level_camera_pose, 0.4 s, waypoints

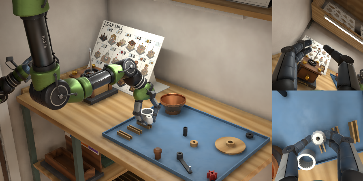R 28 840 1456, 14 96 -26, -84 -3 -54, 25, tips 0 -22 145, 12 23 147, -12 19 146. L -421 632 1669, 56 -37 75, 60 -45 -67, 30, tips 0 24 145, 12 -23 146, -12 -23 146. Base. Camera 880, -1 44 90, 100 3 0
R507710614514596474416497446025t500500500i500500500m500500500 L395658667556463575560455433030t500500500i500500500m500500500 B500500500

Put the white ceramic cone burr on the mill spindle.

R507707614514596474416497446010t500513496i500486496m500494498
